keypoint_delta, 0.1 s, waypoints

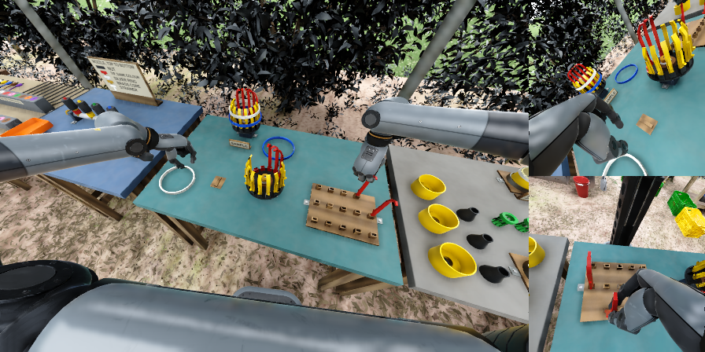R 363 478 364, 46 88 14, -64 44 -63, 0, tips 16 37 123, 24 53 125, 6 44 73, -13 40 65. L -278 467 421, 0 100 -1, -64 0 -77, 10, tips 17 -27 124, 25 -65 125, 6 -44 75, -13 -40 66. Base. Camera 620, 0 79 61, 100 0 0

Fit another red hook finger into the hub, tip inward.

R500498500t501508498i499492497m500500497r500500497 L500500500503501503497501496t500500500i500500500m500499499r500500500 B500500500
